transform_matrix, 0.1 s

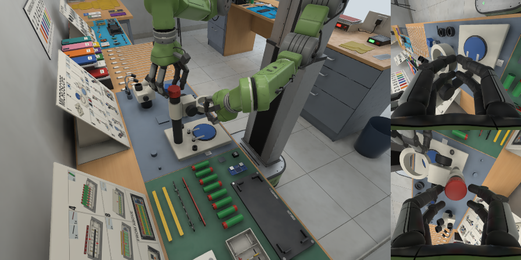R 556 133 257, 0 0 -100, 94 35 0, 47, tips 19 -31 147, 18 31 147, -18 31 147, -18 -31 146. L 436 201 170, -1 -71 -71, 1 71 -71, 0, tips 19 7 146, 18 -6 146, -18 -7 146, -18 6 146. Base. Camera 724 672 614, -31 -65 -70, -90 43 0
right matrix: -0.346 0.938 -0.003 0.556 0.938 0.346 0.003 0.133 0.004 -0.002 -1.000 0.257; gripper: 0.047; thumb: 0.019 -0.031 0.147; index: 0.018 0.031 0.147; middle: -0.018 0.031 0.147; ring: -0.018 -0.031 0.146
left matrix: -1.000 0.008 -0.006 0.436 0.010 0.708 -0.706 0.201 -0.002 -0.706 -0.708 0.170; gripper: 0.000; thumb: 0.019 0.007 0.146; index: 0.018 -0.006 0.146; middle: -0.018 -0.007 0.146; ring: -0.018 0.006 0.146
base: 0.000 0.000 0.000

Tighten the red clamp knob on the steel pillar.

right matrix: -0.758 0.653 -0.005 0.564 0.653 0.758 0.000 0.139 0.004 -0.003 -1.000 0.257; gripper: 0.046; thumb: 0.019 -0.032 0.147; index: 0.018 0.032 0.147; ring: -0.018 -0.032 0.146
left matrix: -1.000 0.008 -0.006 0.436 0.010 0.708 -0.706 0.201 -0.001 -0.706 -0.708 0.170; thumb: 0.019 0.004 0.145; index: 0.018 -0.003 0.145; middle: -0.018 -0.004 0.144; ring: -0.018 0.003 0.144
